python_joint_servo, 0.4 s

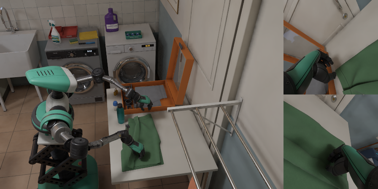R joints -50 118 44 109 61 -53 75, 555 -308 23, -7 1 -100, 96 -28 -7, 14, tips 15 32 124, 21 62 126, 4 61 125, -12 62 122, -27 64 109. L joints 111 9 -97 67 59 -76 62, 676 -5 151, 8 17 -98, -100 -3 -8, 27, tips 15 -26 124, 21 -68 125, 4 -68 125, -12 -68 121, -28 -70 109. Torso joints 184. Base. Camera 393 -1422 1418, 14 78 -62, 98 -19 -1
right.servo_j([-0.872, 2.063, 0.768, 1.900, 1.069, -0.928, 1.303])
right.gripper.move(0.014)
right.move_thumb(0.015, 0.032, 0.124)
right.move_index(0.021, 0.062, 0.126)
right.move_middle(0.004, 0.061, 0.125)
right.move_ring(-0.012, 0.062, 0.122)
right.move_little(-0.027, 0.064, 0.109)
left.servo_j([1.931, 0.151, -1.685, 1.172, 1.029, -1.330, 1.088])
left.gripper.move(0.027)
left.move_thumb(0.015, -0.026, 0.124)
left.move_index(0.021, -0.068, 0.125)
left.move_middle(0.004, -0.068, 0.125)
left.move_ring(-0.012, -0.068, 0.121)
left.move_little(-0.028, -0.070, 0.109)
torso.move(0.184)
base.move(0.000, 0.000, 0.000)

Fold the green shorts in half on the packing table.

right.servo_j([-0.879, 2.066, 0.766, 1.899, 1.061, -0.923, 1.313])
right.gripper.move(0.015)
right.move_index(0.021, 0.061, 0.126)
right.move_middle(0.004, 0.062, 0.125)
right.move_little(-0.027, 0.065, 0.109)
left.move_thumb(0.015, -0.026, 0.125)
left.move_middle(0.004, -0.069, 0.125)
